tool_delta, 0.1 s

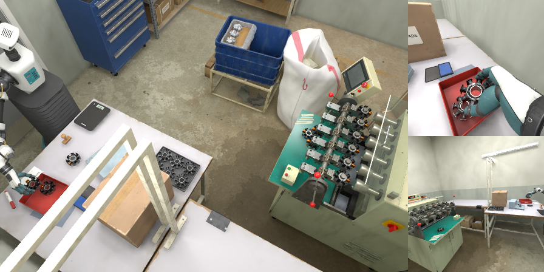R -987 1536 634, 55 82 11, 27 -5 -96, 80, tips 15 2 125, 21 96 125, 4 97 125, -12 90 121, -28 92 108. Base. Camera 2469, 0 85 53, 100 0 0

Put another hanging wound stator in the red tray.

R510492521509503485485t505559485i499462497m502480499r500495500l500500500 B500500500
